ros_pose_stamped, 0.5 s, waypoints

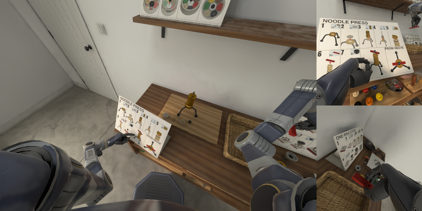R 443 -637 324, 0 0 -100, -36 -93 0, 15, tips 14 31 123, 23 62 125, 6 61 124, -10 43 56, -22 42 51. L 346 253 38, 3 -73 -68, -85 34 -40, 0, tips 33 -78 95, 29 -110 121, 5 -40 64, -10 -37 59, -22 -37 55. Base. Head 7 52. Camera 108 9 803, 62 7 -78, 12 -99 0
right_pose: {position: {x: 0.4430, y: -0.6365, z: 0.3238}, orientation: {x: -0.983, y: 0.185, z: -0.001, w: 0.000}}
right_gripper: {position: 0.0150}
right_thumb: {thumb_x: 0.0145, thumb_y: 0.0315, thumb_z: 0.1235}
right_index: {index_x: 0.0232, index_y: 0.0620, index_z: 0.1251}
right_middle: {middle_x: 0.0058, middle_y: 0.0610, middle_z: 0.1243}
right_ring: {ring_x: -0.0099, ring_y: 0.0433, ring_z: 0.0560}
right_little: {little_x: -0.0220, little_y: 0.0420, little_z: 0.0507}
left_pose: {position: {x: 0.3462, y: 0.2531, z: 0.0376}, orientation: {x: 0.451, y: -0.797, z: 0.356, w: 0.186}}
left_gripper: {position: 0.0000}
left_thumb: {thumb_x: 0.0328, thumb_y: -0.0779, thumb_z: 0.0948}
left_index: {index_x: 0.0288, index_y: -0.1096, index_z: 0.1213}
left_middle: {middle_x: 0.0052, middle_y: -0.0401, middle_z: 0.0640}
left_ring: {ring_x: -0.0096, ring_y: -0.0372, ring_z: 0.0586}
left_little: {little_x: -0.0220, little_y: -0.0375, little_z: 0.0545}
base: {forward: 0.0000, left: 0.0000, turn_left: 0.000}
head: {pan: 0.120, tilt: 0.900}

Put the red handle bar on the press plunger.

right_pose: {position: {x: 0.4430, y: -0.6367, z: 0.3238}, orientation: {x: -0.983, y: 0.185, z: -0.001, w: 0.000}}
right_gripper: {position: 0.0003}
right_thumb: {thumb_x: 0.0161, thumb_y: 0.0474, thumb_z: 0.1185}
right_index: {index_x: 0.0218, index_y: 0.0528, index_z: 0.1222}
right_middle: {middle_x: 0.0055, middle_y: 0.0536, middle_z: 0.1213}
right_ring: {ring_x: -0.0100, ring_y: 0.0435, ring_z: 0.0559}
right_little: {little_x: -0.0217, little_y: 0.0420, little_z: 0.0506}
left_pose: {position: {x: 0.3594, y: 0.2215, z: 0.0367}, orientation: {x: 0.452, y: -0.797, z: 0.355, w: 0.186}}
left_thumb: {thumb_x: 0.0330, thumb_y: -0.0777, thumb_z: 0.0953}
left_index: {index_x: 0.0282, index_y: -0.1103, index_z: 0.1213}
left_middle: {middle_x: 0.0052, middle_y: -0.0407, middle_z: 0.0635}
left_ring: {ring_x: -0.0095, ring_y: -0.0371, ring_z: 0.0592}
left_little: {little_x: -0.0220, little_y: -0.0373, little_z: 0.0541}
